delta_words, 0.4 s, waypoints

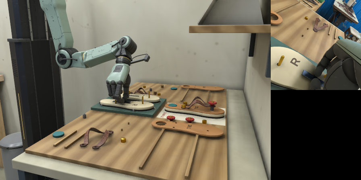R -55 301 962, 5 100 -2, -39 0 -92, 0, tips 22 42 129, 25 68 131, 8 54 76, -13 51 67. Base. Camera 343, 0 25 97, 100 0 0

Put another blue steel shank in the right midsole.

R left 2 down 1 near 1 tipaway 0 open 1t500499500i500501500m500500500r500499501 B500500500
